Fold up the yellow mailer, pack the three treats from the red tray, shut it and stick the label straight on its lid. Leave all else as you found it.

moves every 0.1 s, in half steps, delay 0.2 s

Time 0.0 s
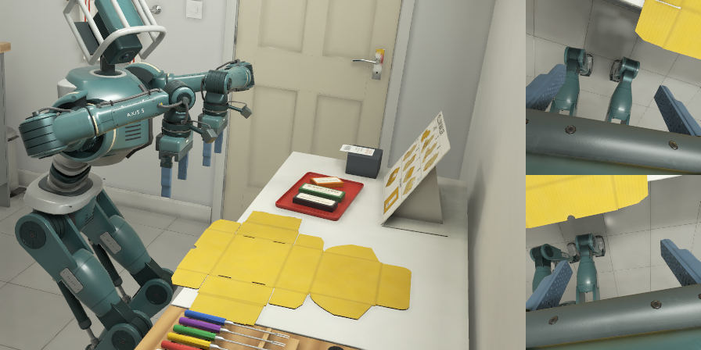C520 R461650621500600500480500402110e394616593 L478661704500600499481499402110e492616777

hold
B503498498
B510492493
B520484486
B530477480
B537472475
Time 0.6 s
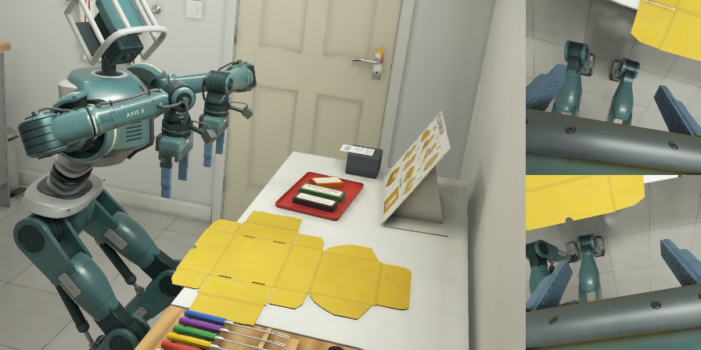C520 R462650616501600499478500402110e395616589 L481661698500600499479499402110e497616771

B540469472
B542467471
B541467472
B538470474
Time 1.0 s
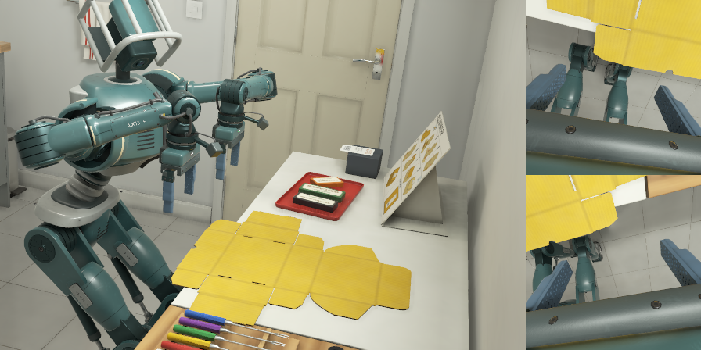C520 R467650597500600500471500404110e397616577 L491661678500600499472499404110e509616752

B531476478
B524482483
B514489490
hold
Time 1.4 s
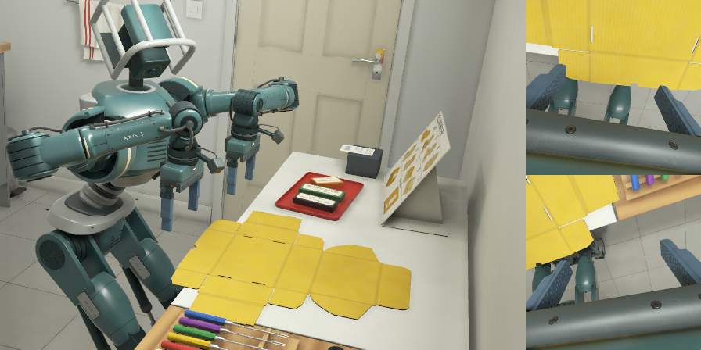C520 R469651576500600500464500407110e399616561 L500661655500600500465500406110e524616727

hold
hold
hold
hold
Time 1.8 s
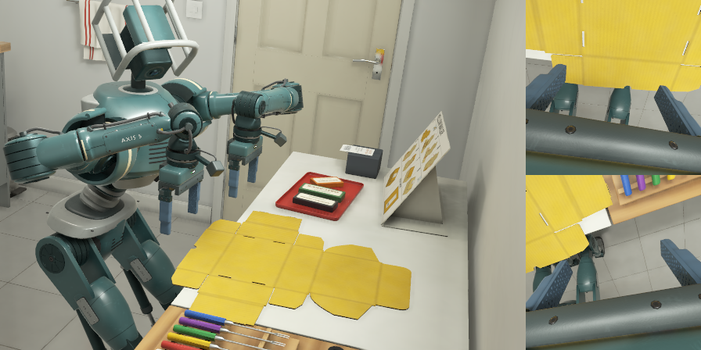C520 R469650574500600500463500407110e399616557 L501661652500600499464499407110e527616721

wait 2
L498500499
L494502498499498504500
L487502498499494509500
L480504498498488513500e502504504
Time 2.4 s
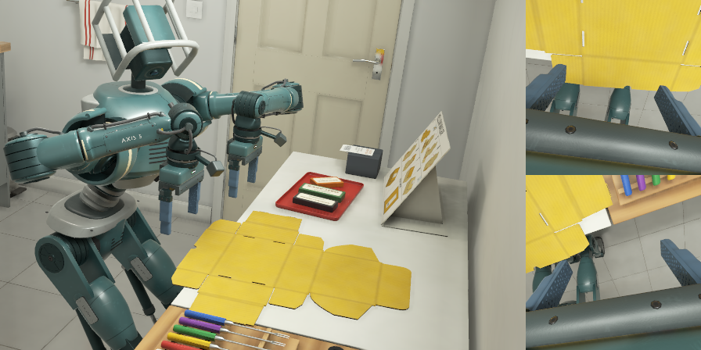C520 R469650574500600500463500407110e399616557 L501661652500600499464499407110e527616721

L469504495498484520500e502504504
L462502495499482526500e502506504
L454500492498478530500e504512505
L446494489498472538500e504514508
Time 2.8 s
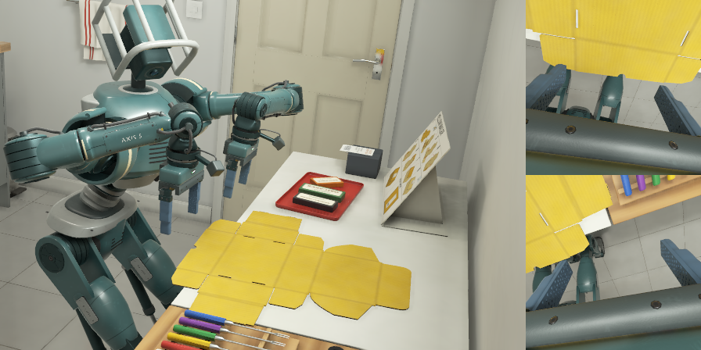C520 R469650574500600500463500407110e399616557 L495662651487599497474494404110e528617721

L441488490501466544500e504516508
L438482488506462551500e506520509
L435472484510458556500e506522509
L436460480515454559500e506526509
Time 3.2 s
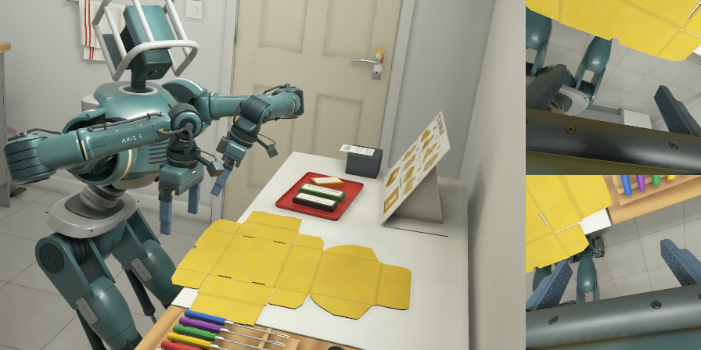C520 R469650574500600500463500407110e399616557 L483660649460591492499490400110e529620723

L440448478520450565500e505524511
L448436473526448572500e505526513
L460426467534448577500e505528513
L475416463540448582500e504526512
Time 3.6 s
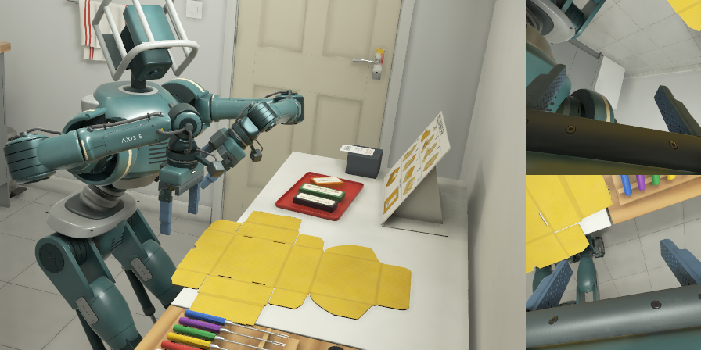C520 R469651574500600500463500407110e399616557 L470650645427566481534511407110e530625725

L493412458548448588500e504532515
Re500496500 L515408454554450594500e505534518
L538412449560454598500e505534518
L561424445566458605500e502534521
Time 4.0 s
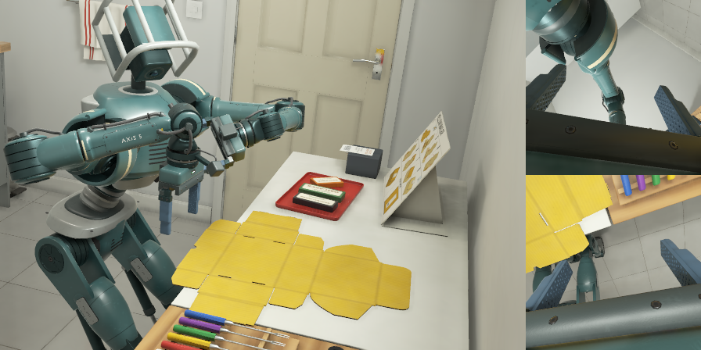C520 R469650574500600500463500407110e399616557 L465632636410521462542565436110e531631728

L585438442567462610500e501536520
L603456443569466614500e501534520
L625480443572470621500e500532524
L638508445570472623500
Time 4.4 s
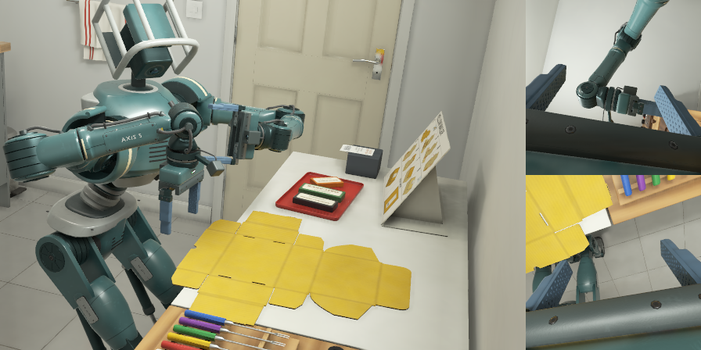C520 R469650574500600500463500407110e398615557 L480616624427479435484598486110e531638732

L645536453569470624500
L647566464568466619500
L641588479566462607500
L627598496561460591500
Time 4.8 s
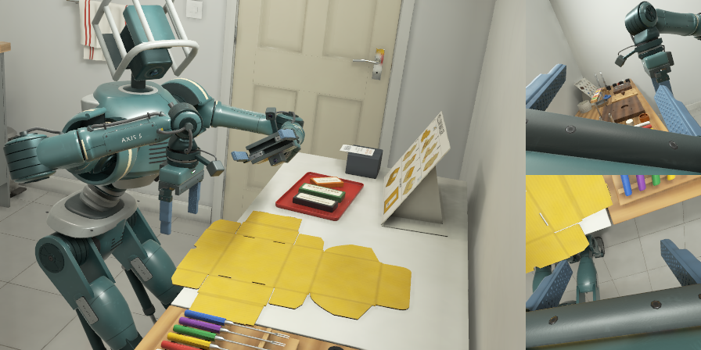C520 R469650574500600500463500407110e399616557 L510620613471473408411543515110e531644737

L612600515557458576500e500494517
L597596532555460561500e500490517
L582588547555462551500
L568582560552464544500
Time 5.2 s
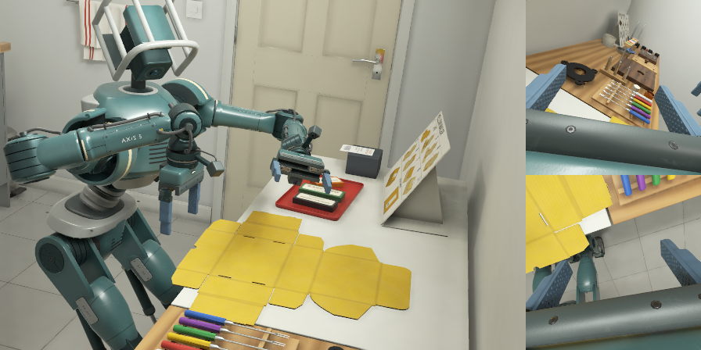C520 R469651574500600500463500407110e399616557 L537641614508510401403477490110e531643742

L557574569550464540500
L544564577548466536500
L530556582546470535500e500478514
L521548585545472534500e500486514
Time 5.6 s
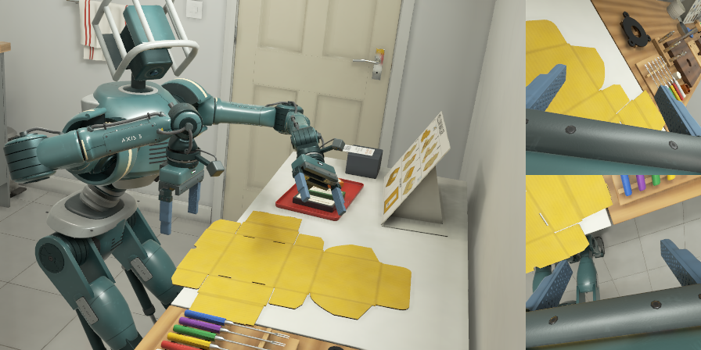C520 R469650574500600500463500407110e399616557 L551658627523551417423458452110e531638746

L511538586543474533500
L502530587541476529500
L495522584538480526500
L491516579534482524500
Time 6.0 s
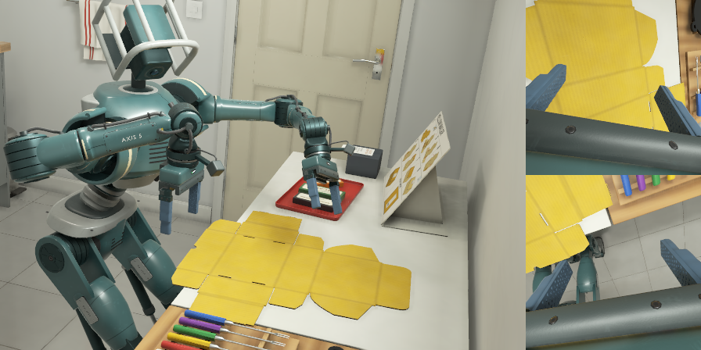C520 R469650574500600500463500407110e399616557 L555668646521580444446461425110e531634749

L487508574533484523500
L486504568529486521500
L485500560525488517500
L485498553523490516500
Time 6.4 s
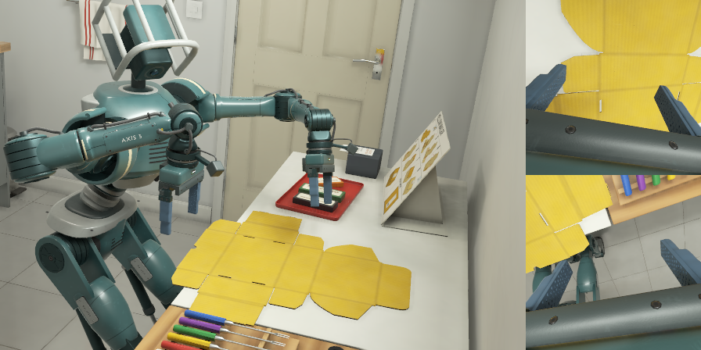C520 R469650574500600500463500407110e399616557 L553671663511594468463474411110e530630752

L486494544520490514500
L488494538516492511500
L491496530512496511500
L494496523510496507500
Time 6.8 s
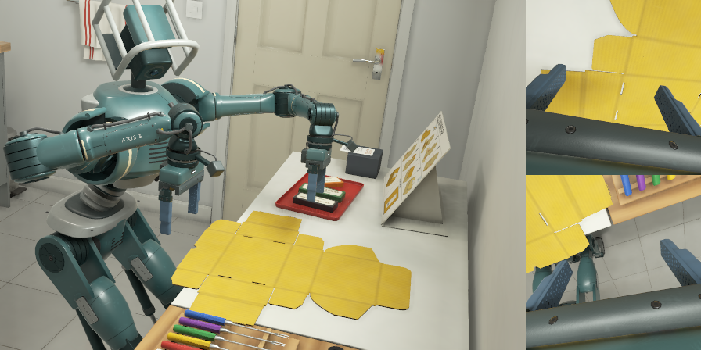C520 R469650574500600500463500407110e399616557 L550670674502599484473485405110e530628753

L495498514
L497498505502500501500
hold
L500500500
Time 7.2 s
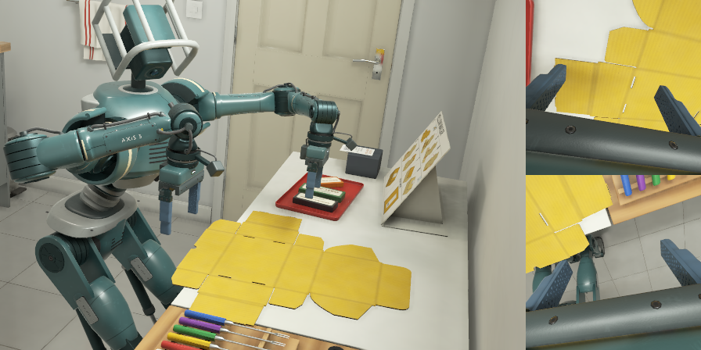C520 R469650574500600500463500407110e399616557 L548670678498599490476489404110e529627754

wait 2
R542514510503498500500
R585530518506494499500
R603536523506492499500
R603536523504494498500
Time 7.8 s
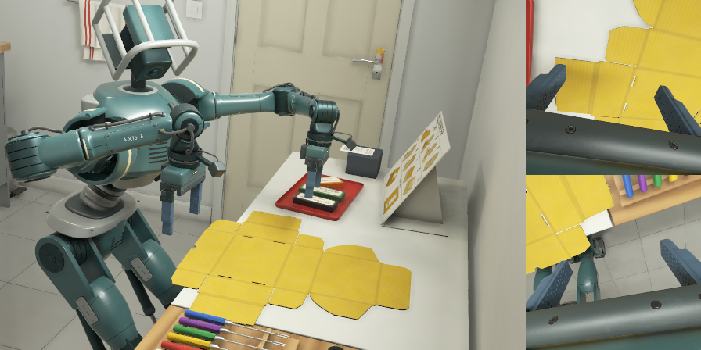C520 R473651574501600500464501407110e401614557 L548669678498599490475489404110e529627755

R602536522505494496500e594470519
R604536522507494497500
R604534522505494496500
R603536523505494496500
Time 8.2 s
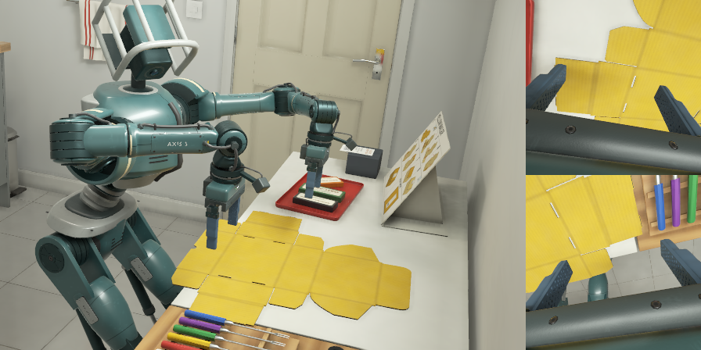C520 R495659579501600504469504405110e421606560 L548670678498599490475489404110e529627755

R603536523505492496500
R597534522505494496500e591512537
R561520514504496498500
hold
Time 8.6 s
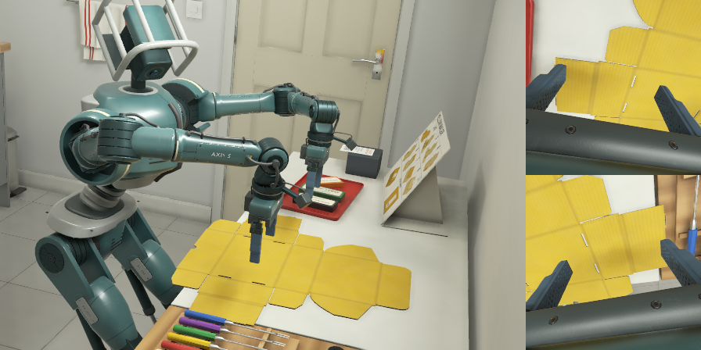C520 R517667584502600509474509404110e442606566 L548669678498599490475489404110e529627755

R503498500
hold
R503506500498500499460 L501508498500498500460
R508538499501500498460 L504540491499498502460
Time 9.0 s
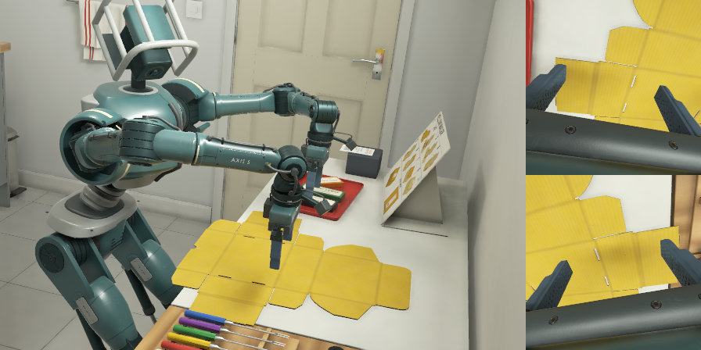C520 R525670586502599511476511404110e449607570 L548670678498599490475489404110e529627755

R517572500506500499460 L507574483496498502460
R521590498508498499461 L509594480493498503463
R520588499507498497500e524546500 L507594483493498500500
R510584500e520536502 L504588491496498499500
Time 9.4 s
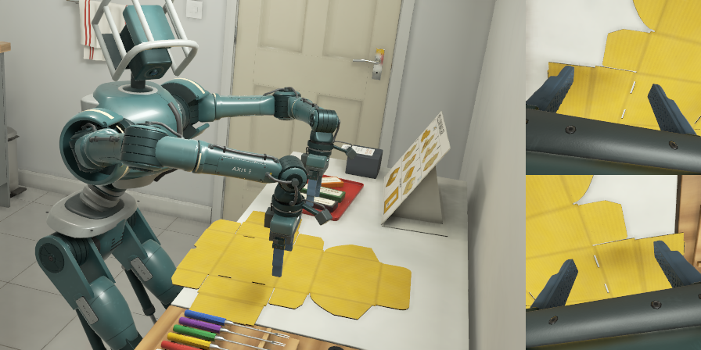C520 R527677586503599512476512404090e452612569 L549678676497599488477488404087e530631754

R502580501e512530501 L502580497
R500562500500500500500 L500560500
R500538500 L500538500
R500516500 L500518500
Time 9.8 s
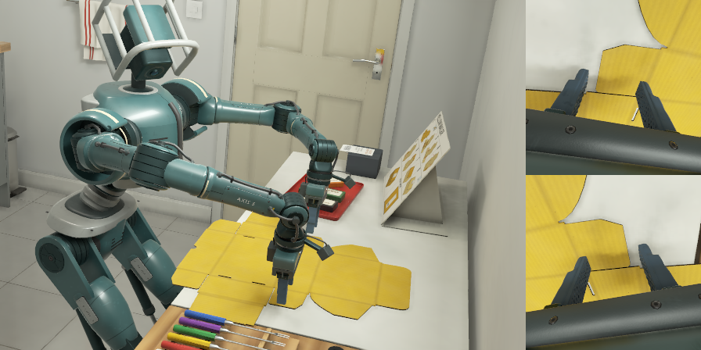C520 R529696586504599515477516404060e456620569 L550697674496599485478485404059e530640753

hold
hold
R500510510496500502500 L497510493504500501500
R502506518492500504500 L494508484508500499500
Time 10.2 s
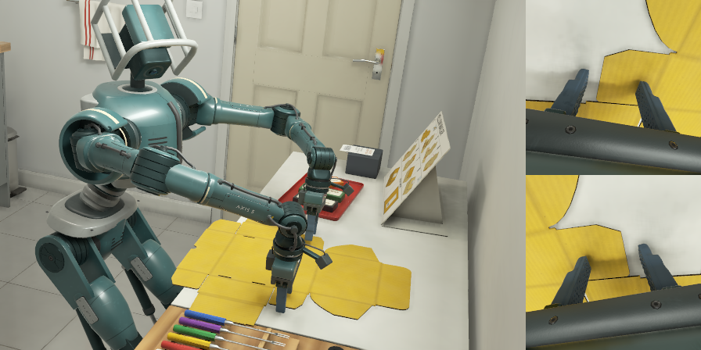C520 R530700586504599514477515404060e457622570 L550701674497599485478485404059e530642753

R504504525495500504500 L493506475508500499500
R506502526496500502500 L492504473504500501500
R505500518489500502500 L495502482508500499500
R503498510483498503500e512498511 L497498490515500496500
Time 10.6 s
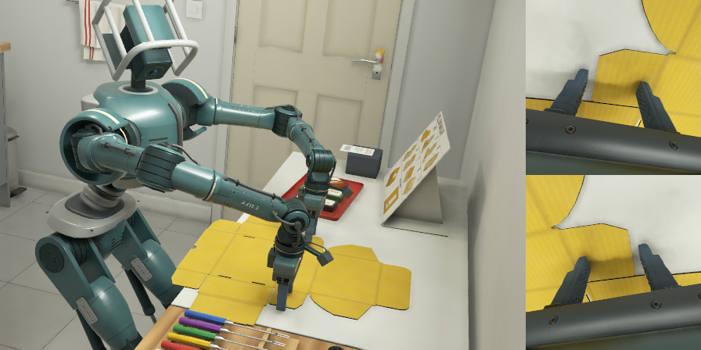C520 R530700588502600509476509403061e459621572 L549701672498600492478492403060e531641748

R502488511 L495490489
R505484513500500500500 L498484486
R521486512 L514486488
R536494511 L531492487
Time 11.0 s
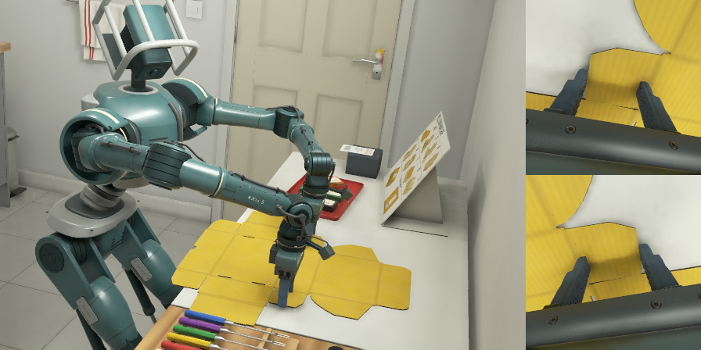C520 R530700590500600499476499403062e461620574 L549701670500600501478501402061e531640742

R545500509 L538496488
R548498509 L539496486
R548498509 L538496488e502496477
R542498510 L536496486e500494478
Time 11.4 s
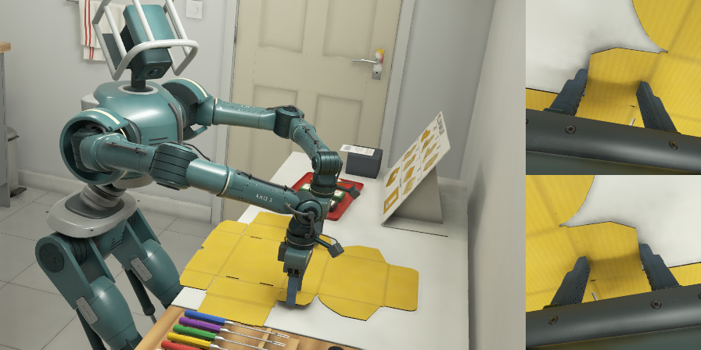C520 R536698590500600499476499403062e466621577 L555700669500600501478501402061e531639739

R528486512 L520484485494502501500e500490490
R515474518508498499500 L503472482492502501500
R507464522512498496500 L495464479487500501500
R505466521516500494500e494486491 L494466481483500503500
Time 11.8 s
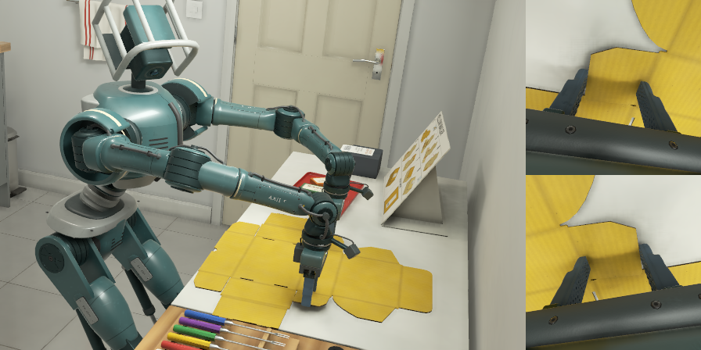C520 R544697589499600499476499403062e471625583 L562699669500600501478501402061e531638736

R501490498518500495500e486496485 L498488503482502505500
R494516474518500495500 L504514525482502505500
R493536471514500498500 L508536530487500505500
R496542485510500497500 L504542515490500503500
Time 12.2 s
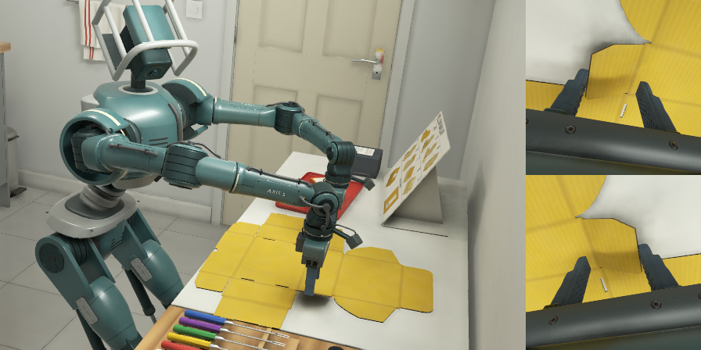C520 R544692591502600508477508403061e470623581 L562693668499600492478492403060e531637740

R497530493 L501530506
R500510497
hold
L500500500
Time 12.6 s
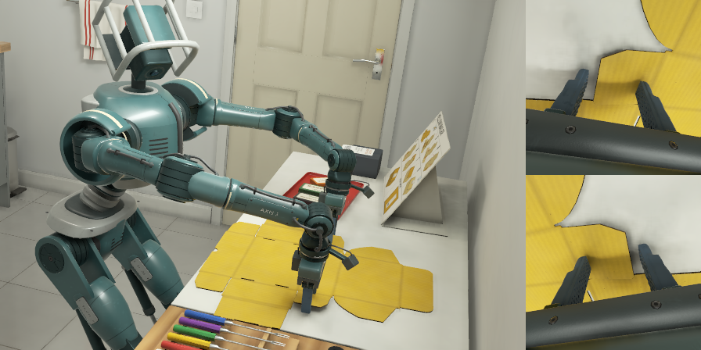C520 R543699586504599515477515404060e468629578 L563701672496599485478485404059e531642746

hold
R501500506 L497500493
R504500512 L496500485
R506500516 L495500482
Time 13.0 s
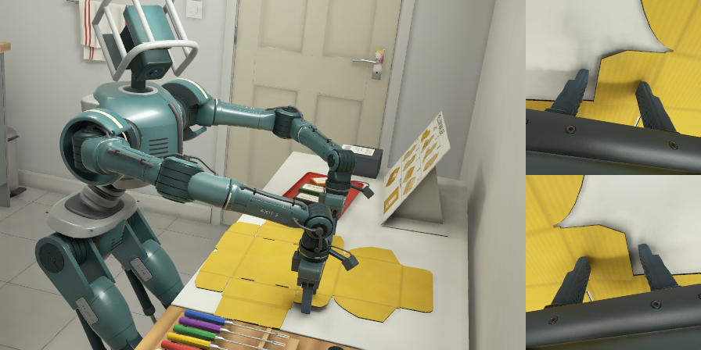C520 R543699586504599515477515404060e468629578 L563701672496599485478485404059e531642746

R504496515502498501500 L496498485498498499500
R502480514504498501500 L496482488496498499500
R505460518508500499500 L495464482492500501500
R508446527515500496500 L492448473485502504500
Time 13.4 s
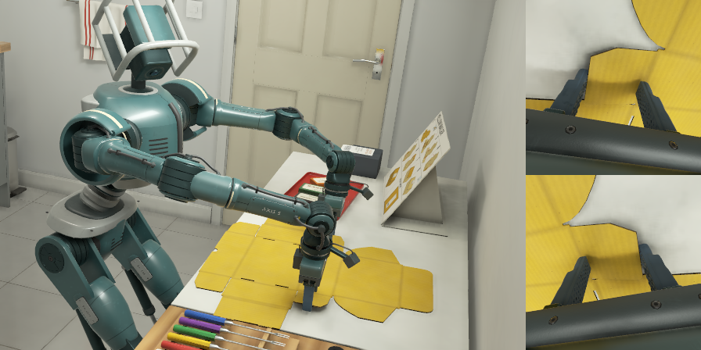C520 R544699589503599515477516404061e469629579 L562700669497599485479484404060e531642744

R508444537521500495500 L490446461478502507500
R512454550521500495500e499484502 L487454449479500505500
R515468559514500498500 L486466439486500502500
R516492565 L485486434
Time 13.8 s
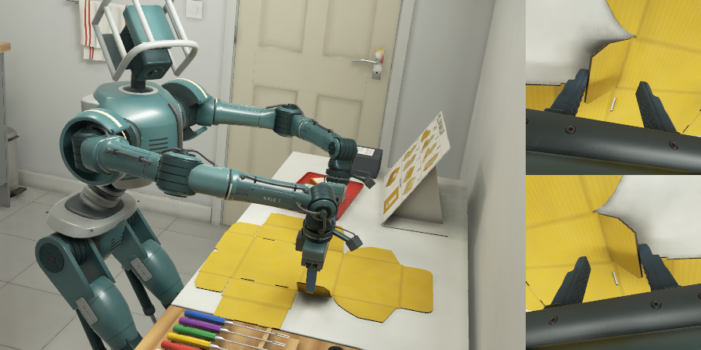C520 R545687595506596526477526406061e468626578 L561690663494596474479474406060e531640744

R516514565 L486510436
R513536558497500500500 L487534445503500500500e498504447
R511548547494500501500 L491548454507500497500
R507556532494500501500 L494552467507500497500
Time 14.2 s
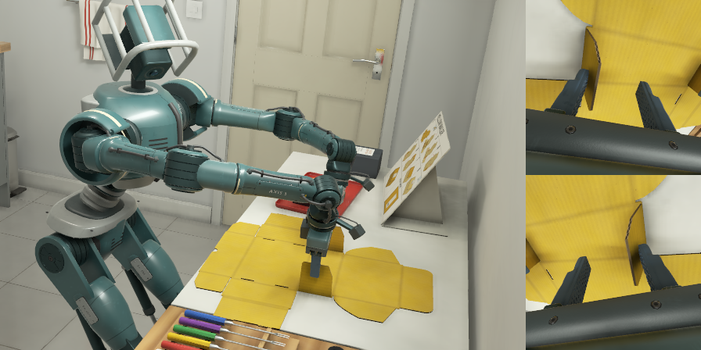C520 R549687609507595529478530407061e471625582 L558688650493595471479470407060e531640735

R505552518496500499500 L495552479
R503534507497500500500e508508510 L499534492
hold
L500510500500500500500
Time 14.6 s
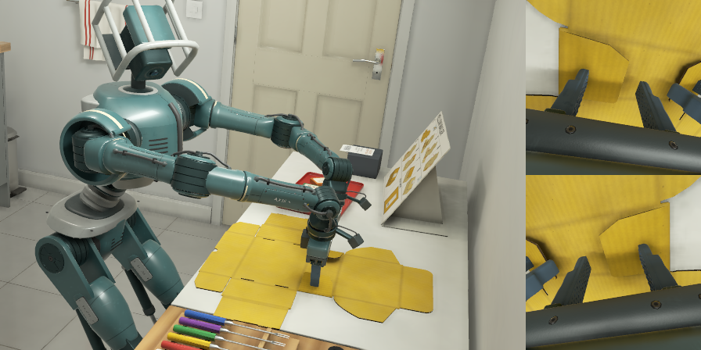C520 R550697615506597525478526406060e474629586 L556698643494597475478474406059e530643726

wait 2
L500508500
hold
R500502500 L500502503
R498466486497500500500 L504466515504500501500
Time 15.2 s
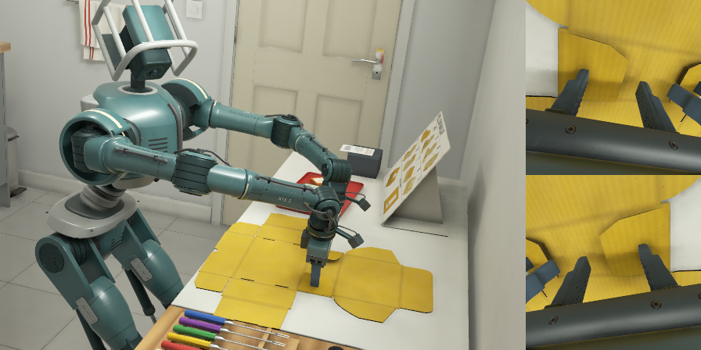C520 R550697615506597524478525406060e475628587 L556699643495597475478475406059e530643725

R493426468490500503500 L506426533511500498500
R486410446486500502500 L509408553514500498500
R475422434486500502500 L507422571514500498500e505450542
R450448436 L484450582508500499500e505464569
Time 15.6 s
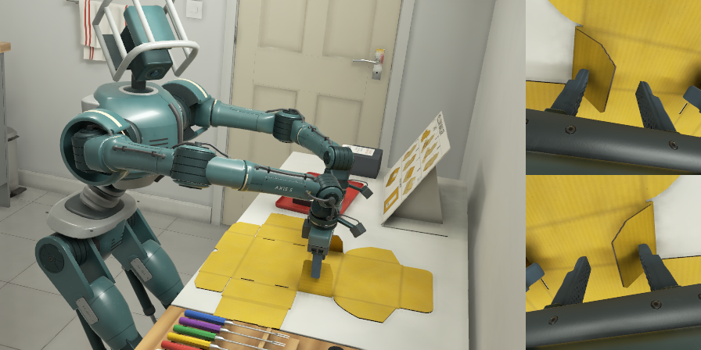C520 R549685608504598518477518404060e473621586 L558686650496598482478482404059e531636728

R423470446e428466435 L454472583
R403492464e416474431 L430492573
R396504481502500501500e411482435 L415504562499500502500
R394514494e414494445 L407516552
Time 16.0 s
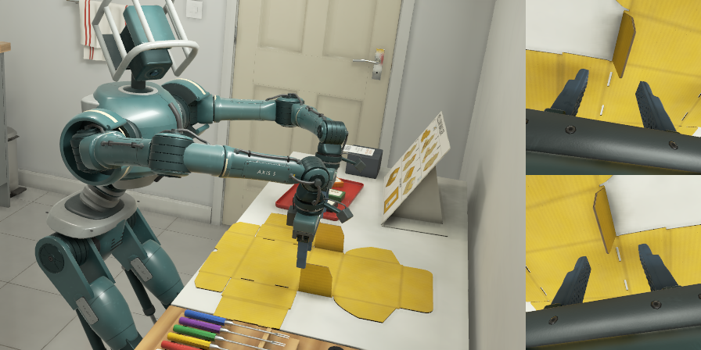C520 R536677597504599514477515404060e463615577 L552679665498599485478485404059e531631741

R395518500e414498452 L405522546
R394522504e414502459 L403524542500500503500
R397524508 L404526540
R398530509 L404534540
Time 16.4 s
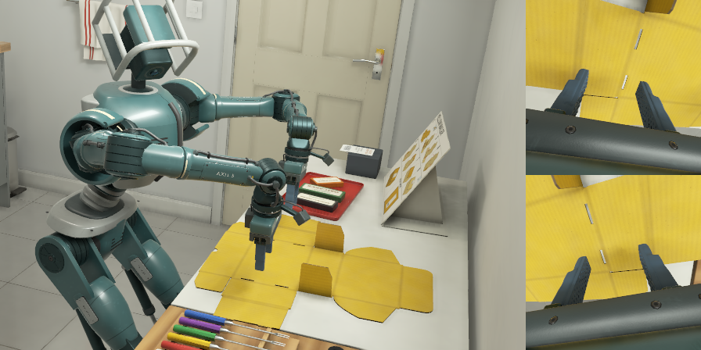C520 R513680596504599515477515404060e443613564 L532681676498599485478484404059e529632758

R404538508 L409542536
R427560507 L433560526
R454576507502500501500 L458576515
R481566503e491532491 L481566506
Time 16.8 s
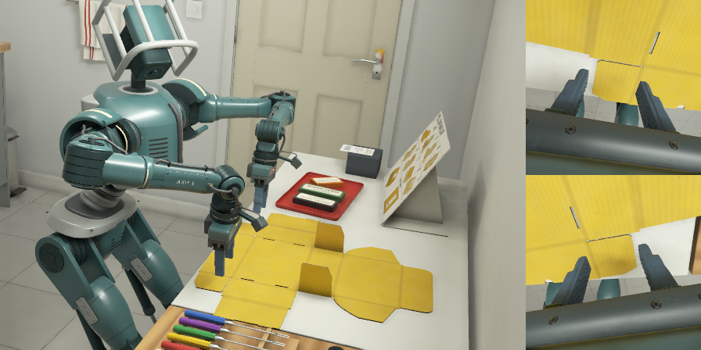C520 R492688597504599515477515404060e426617557 L512689684497599484478484404059e526636766

R494542501e501522496 L494544501
R498520499 L500520500
L500512500
R500506500
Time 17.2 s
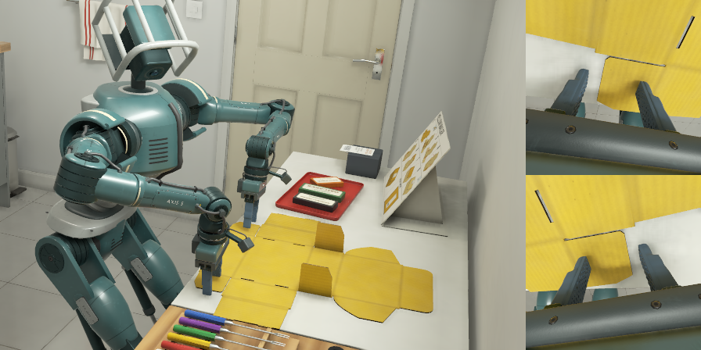C520 R488700598504599515477516404060e423623556 L508700686497599485478484404059e525642767

hold
L500512497499500502500
R501506506496500502500 L497510490504500501500
R504506512490500503500 L495508482508500499500
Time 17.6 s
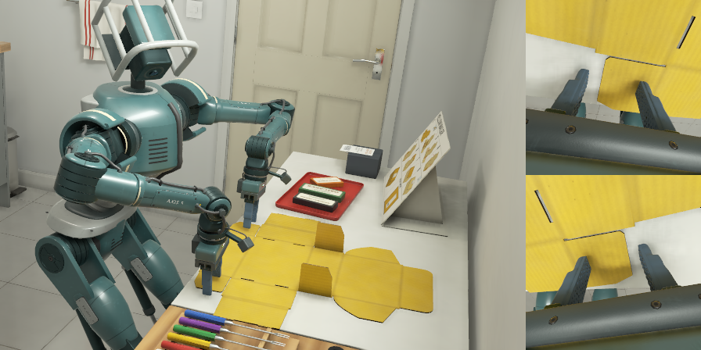C520 R488700598504599515477515404060e423623556 L508700686497599485478485404059e526642767

R505506521493500503500 L492506473506500499500
R506504523496498502500 L493504471503500500500
R502502518490498503500 L495500479508500499500
R503498510485500504500 L498498489514500498500
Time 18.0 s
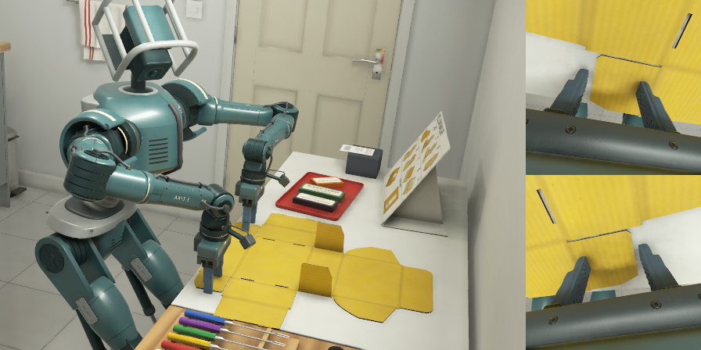C520 R489700600502600508476509403061e427622557 L507701683499600492478492403060e528642759

R502488511490500503500 L499488487508502499500
R504478515 L499480484
R505474518506498499500 L497474483494500501500
R505470518510498497500 L495470479489500502500e500484500
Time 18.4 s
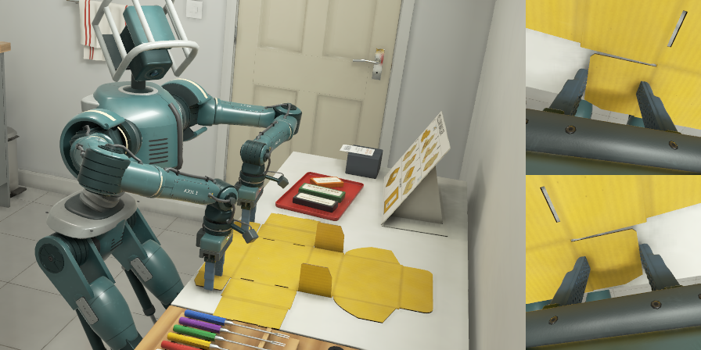C520 R489699602499600498476498403062e433619559 L507700681500600502478502403061e530641751

R505468521512500496500 L494466477486500502500e501480508
R505472518517500497500 L495468479483500503500e498490513
R500494497519500497500 L502492501481500506500e490510546
R494516477521500495500 L507516525479500505500e480520577
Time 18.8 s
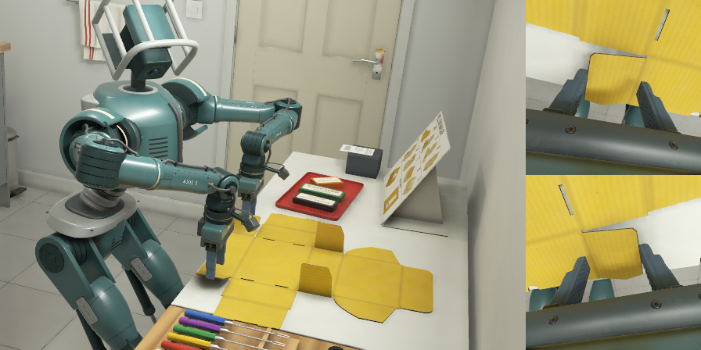C520 R489693603501600502476502403062e432617559 L506693680500600498478498402061e530637751

R492536473515500496500 L507536529483500503500e479526566
R497542483510500497500 L503542517489500502500e484522540
R500530493 L501530506e492516514
L502512501
